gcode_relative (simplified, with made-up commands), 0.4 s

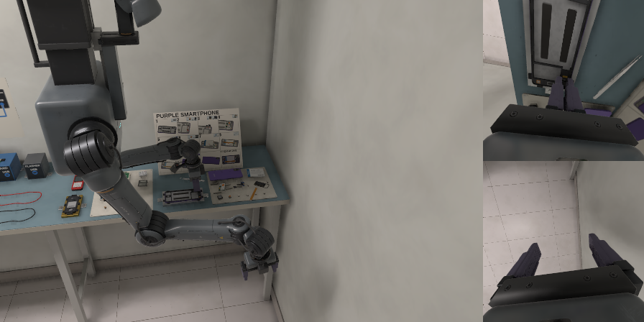R 515 -317 56, 11 24 -97, 99 5 13, 94. L 357 217 30, 8 0 -100, 2 100 0, 9. Base. Camera 239 -1137 1106, 19 80 -56, 98 -21 3

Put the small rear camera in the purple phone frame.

T2 G91 G1 X1.0 Y0.3 Z-1.2 A0.0 B0.0 C0.0 S15.7
